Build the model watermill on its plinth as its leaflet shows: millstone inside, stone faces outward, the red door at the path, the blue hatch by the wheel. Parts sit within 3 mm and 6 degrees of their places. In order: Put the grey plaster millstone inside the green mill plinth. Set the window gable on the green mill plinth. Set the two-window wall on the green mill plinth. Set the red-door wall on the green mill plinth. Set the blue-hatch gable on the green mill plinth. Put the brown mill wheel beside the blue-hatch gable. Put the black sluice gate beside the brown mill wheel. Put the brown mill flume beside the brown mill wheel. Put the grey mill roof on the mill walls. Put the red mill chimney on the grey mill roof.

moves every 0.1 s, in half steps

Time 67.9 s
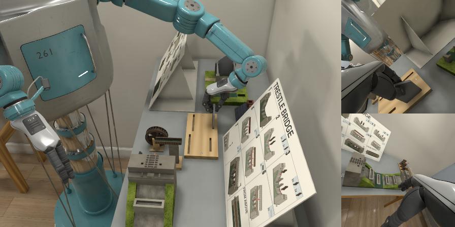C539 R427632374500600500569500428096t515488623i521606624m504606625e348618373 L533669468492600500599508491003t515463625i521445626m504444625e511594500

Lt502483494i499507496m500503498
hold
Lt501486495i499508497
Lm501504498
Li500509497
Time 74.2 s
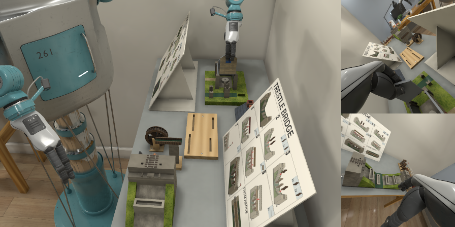C539 R427632374500600500569500428096t515488623i521606624m504606625e348618373 L553646523500600501507499600001t515460624i521444625m505443625e497569565

L500504500
L500506500
L500508500
L500510500
L500510500
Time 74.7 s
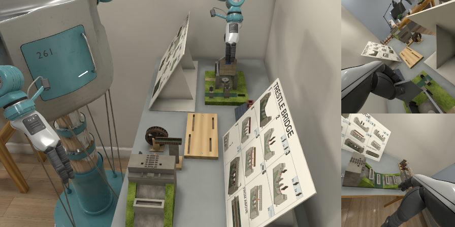C539 R427632374500600500569500428096t515488623i521606624m504606625e348618373 L553648523500600501507499600001t515460624i521444625m505443625e498569564

L500508500
hold
hold
hold
L498512504506500500500
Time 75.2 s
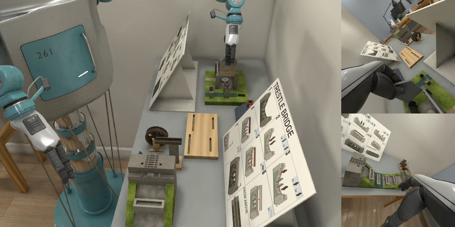C539 R427632374500600500569500428096t515488623i521606624m504606625e348618373 L553649523500600502507498600001t515460624i521444625m505443625e498570564

L498526508510500498500
L500534506510500498500
L500536502508500500500
L500536500508500500500
L500536498506500500500
